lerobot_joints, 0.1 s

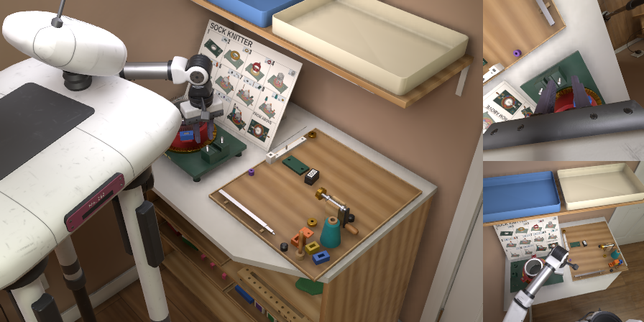R joints -73 101 75 133 72 93 61, 573 25 156, 0 1 -100, -84 55 0, 28. Torso joints 571. Base. Camera -428 -785 1179, 62 42 -66, 55 -84 -2
{"j1.pos": -72.8, "j2.pos": 101.4, "j3.pos": 75.2, "j4.pos": 133.1, "j5.pos": 71.7, "j6.pos": 93.1, "j7.pos": 61.0, "grip.pos": 26, "t1.pos": 570.9, "forward.pos": 0.0, "left.pos": 0.0, "turn_left.pos": 0.0}

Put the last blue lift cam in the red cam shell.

{"j1.pos": -65.7, "j2.pos": 104.8, "j3.pos": 76.4, "j4.pos": 135.2, "j5.pos": 70.0, "j6.pos": 89.2, "j7.pos": 42.0, "grip.pos": 26, "t1.pos": 570.9, "forward.pos": -0.1, "left.pos": 0.0, "turn_left.pos": 0.0}
